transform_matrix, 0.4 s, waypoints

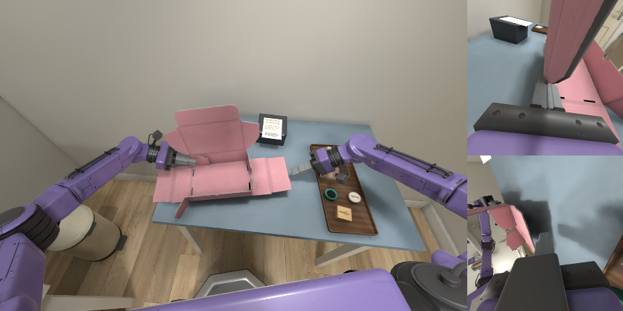R 458 -282 45, 8 80 -60, -6 -60 -80, 0. L 555 82 50, -13 -94 -31, -99 14 0, 5. Base. Head -8 53. Camera 123 -11 634, 60 -8 -80, -14 -99 0
right matrix: 0.995 -0.057 0.082 0.458 -0.100 -0.598 0.795 -0.282 0.004 -0.799 -0.601 0.045; gripper: 0.000
left matrix: -0.046 -0.991 -0.129 0.555 -0.309 0.137 -0.941 0.082 0.950 -0.003 -0.312 0.050; gripper: 0.005
base: 0.000 0.000 0.000
head: -0.139 0.926

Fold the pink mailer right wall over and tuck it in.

right matrix: 0.993 -0.054 0.100 0.465 -0.112 -0.632 0.767 -0.224 0.022 -0.773 -0.634 0.068
left matrix: -0.059 -0.990 -0.125 0.556 -0.395 0.138 -0.908 0.079 0.917 -0.004 -0.399 0.040; gripper: 0.000
